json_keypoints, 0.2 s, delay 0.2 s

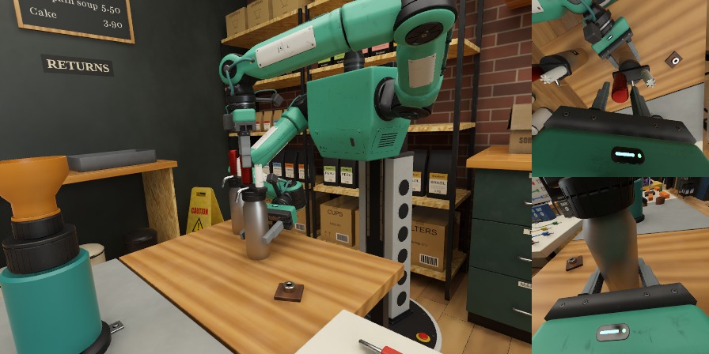R 595 181 53, 87 42 -25, 44 -90 0, 60. L 594 152 237, 1 0 -100, 34 94 0, 39. Base. Camera 908 788 323, -49 -85 -18, -86 51 -6
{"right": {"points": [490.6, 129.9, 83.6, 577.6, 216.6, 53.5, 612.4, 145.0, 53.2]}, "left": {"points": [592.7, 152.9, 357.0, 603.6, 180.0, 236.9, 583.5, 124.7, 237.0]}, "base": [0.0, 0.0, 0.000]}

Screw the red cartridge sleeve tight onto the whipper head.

{"right": {"points": [490.5, 130.0, 84.2, 579.8, 211.5, 53.4, 609.7, 150.1, 53.2]}, "left": {"points": [592.8, 152.0, 356.6, 583.4, 166.7, 236.5, 603.8, 137.4, 236.6]}, "base": [0.1, -0.1, 0.000]}
